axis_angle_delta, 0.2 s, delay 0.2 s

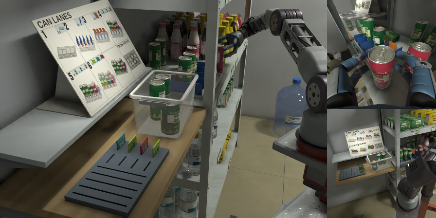R 94 -647 117, 94 -9 -34, -9 -100 0, 66, tips 19 -41 146, 18 41 147, -18 41 146, -18 -41 146. Base. Camera 1387 407 600, -59 -68 -44, -75 66 -1

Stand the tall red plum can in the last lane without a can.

position: 0.0 0.0 0.0; rotation: -0.03 0.92 -0.40 0.1; gripper: 5.5; thumb: 0.0 0.7 0.0; index: 0.0 -0.6 0.0; middle: 0.0 -0.6 0.0; ring: 0.0 0.6 0.0
base: 0.0 0.0 0.0
